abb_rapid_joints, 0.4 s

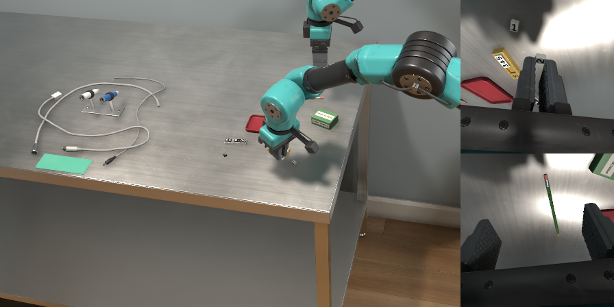R joints -5 34 93 -24 57 19, 657 -290 998, 0 0 -100, 0 100 0, 94. L joints -19 56 77 -17 44 -12, 749 20 900, 13 -17 -98, 66 75 -5, 9. Camera 504 1514 2192, 18 -74 -65, -98 -16 -10
T_ROB_R: MoveAbsJ [-4.5,34.3,93.1,-24.2,56.7,18.6], vmax, fine, tool0;
T_ROB_R: g_MoveTo 94.0;
T_ROB_L: MoveAbsJ [-19.1,56.3,77.0,-16.9,44.3,-11.5], vmax, fine, tool0;
T_ROB_L: g_MoveTo 9.0;

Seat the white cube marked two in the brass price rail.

T_ROB_L: MoveAbsJ [-22.4,61.7,70.5,-20.0,43.9,21.5], vmax, fine, tool0;
T_ROB_L: g_MoveTo 6.6;
